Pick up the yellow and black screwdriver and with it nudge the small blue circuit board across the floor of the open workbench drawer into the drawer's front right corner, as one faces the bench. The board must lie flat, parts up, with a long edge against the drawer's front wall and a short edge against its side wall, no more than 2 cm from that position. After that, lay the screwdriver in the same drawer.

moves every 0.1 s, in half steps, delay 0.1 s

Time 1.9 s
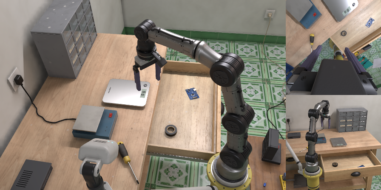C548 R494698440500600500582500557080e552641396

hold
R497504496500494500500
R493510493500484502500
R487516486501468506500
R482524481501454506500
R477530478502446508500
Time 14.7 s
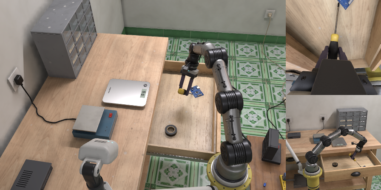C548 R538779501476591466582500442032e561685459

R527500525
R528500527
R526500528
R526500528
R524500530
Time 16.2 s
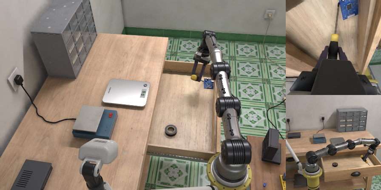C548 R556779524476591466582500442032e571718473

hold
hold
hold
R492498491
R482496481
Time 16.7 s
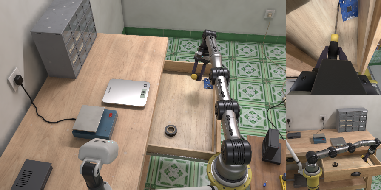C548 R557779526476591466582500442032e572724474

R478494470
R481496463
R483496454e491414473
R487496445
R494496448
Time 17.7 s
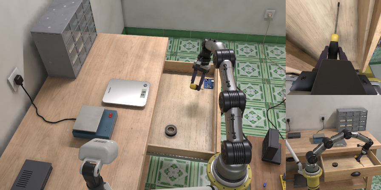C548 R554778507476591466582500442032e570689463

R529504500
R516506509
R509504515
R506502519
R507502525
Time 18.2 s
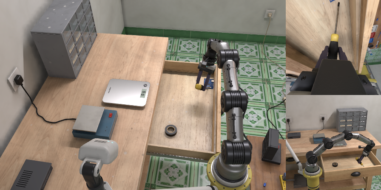C548 R560779508476591466582500442032e574690463

R508502531
R508502531
R506500529
R505500526
R506502519
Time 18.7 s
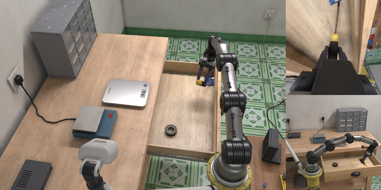C548 R562779516477591466582500442032e575699468

R504502509
hold
R500500500
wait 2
R496498493502500500500
R492496481506500497500
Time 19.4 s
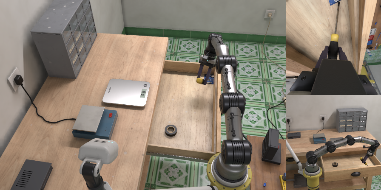C548 R563779518476591466582500442032e575703469

R487504476512500489500
R483518475519502484500
R481530475525502481500
R481534477528502478500
R484536479528504478500
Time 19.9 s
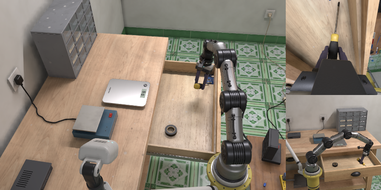C548 R559783512486597480581499441032e570687461

R484538481528504478500
R487542484528502478500
R489542488528502478500
R490542492528502478500
R493544493527502480500
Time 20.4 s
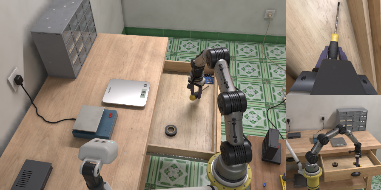C548 R556795507507599507579499439032e559680453

R495538497522502486500
R496528499515500491500
R498516500507500495500
hold
hold
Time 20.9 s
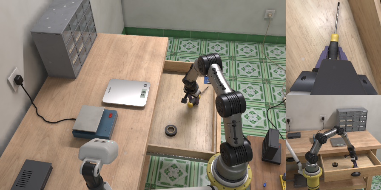C548 R554804506519595524579500438032e553684450

R502502500500500500519
hold
hold
hold
R500500500
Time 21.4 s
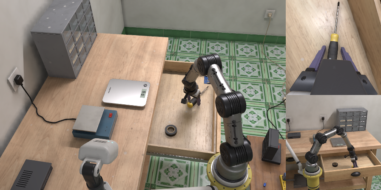C548 R554804506520595524579500438051e553685450

R500490500
R500474500
R500450500498500502500
R500430502498500502503
R500416500496500503500
R500410500494500503503
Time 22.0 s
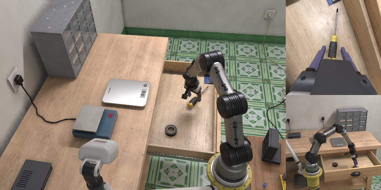C548 R554794506519595524578500438054e554677447

R500406500493500505500
R500406500491500506500
R500412502491500506500
R500420502491500506500
R500436500493500505500
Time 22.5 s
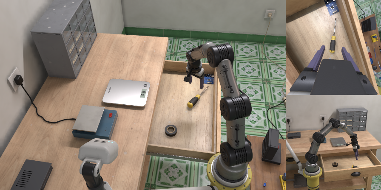C548 R554768506514597518579500438057e559663438

R500456500494500503503
R502478502
R502494502
hold
hold
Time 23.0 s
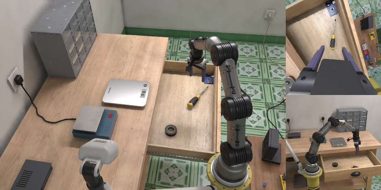C548 R555757506511598513579499438060e560660436

hold
hold
hold
hold
hold
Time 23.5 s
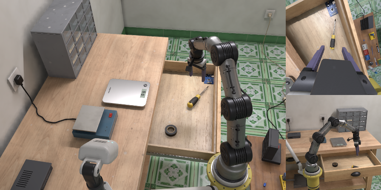C548 R555757506511598513579499438060e560660436

hold
hold
hold
hold
hold
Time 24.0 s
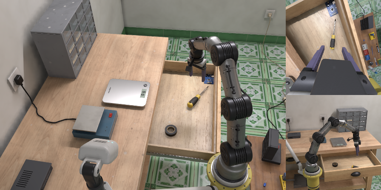C548 R555757506511598513579499438060e560660436

done
